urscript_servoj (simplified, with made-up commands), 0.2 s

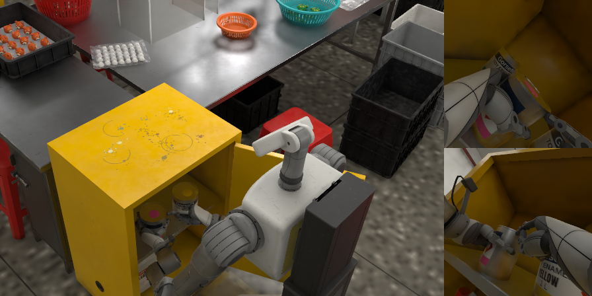R joints 0 0 -20 62 -23 39 28, 572 -33 77, 68 57 -47, 45 18 87, 0, tips 27 85 102, 30 106 135, 5 43 71, -10 40 63. L joints 19 14 -45 48 -129 -34 -113, 643 22 81, 58 -81 -8, -82 -58 -4, 103, tips 10 4 133, 26 -121 131, 7 -109 136, -11 -110 131. Torso joints 592. Camera -510 966 1797, 49 -57 -66, -73 -68 5
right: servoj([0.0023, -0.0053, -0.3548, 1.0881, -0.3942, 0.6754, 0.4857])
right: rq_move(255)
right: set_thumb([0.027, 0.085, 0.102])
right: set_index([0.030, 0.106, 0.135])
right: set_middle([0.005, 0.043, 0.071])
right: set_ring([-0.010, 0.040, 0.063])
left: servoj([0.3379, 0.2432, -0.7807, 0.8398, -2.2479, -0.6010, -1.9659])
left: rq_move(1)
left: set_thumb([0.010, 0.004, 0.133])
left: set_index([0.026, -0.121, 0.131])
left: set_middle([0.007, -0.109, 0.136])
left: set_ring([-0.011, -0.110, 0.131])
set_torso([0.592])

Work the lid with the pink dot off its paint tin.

right: servoj([0.0065, -0.0085, -0.3565, 1.0978, -0.3974, 0.6607, 0.4922])
right: set_index([0.032, 0.132, 0.125])
right: set_middle([0.006, 0.043, 0.069])
left: servoj([0.3410, 0.2334, -0.7906, 0.8043, -2.2693, -0.6345, -1.9572])
left: rq_move(38)
left: set_thumb([0.009, -0.025, 0.133])
left: set_index([0.024, -0.090, 0.139])
left: set_middle([0.007, -0.090, 0.135])
left: set_ring([-0.011, -0.103, 0.132])
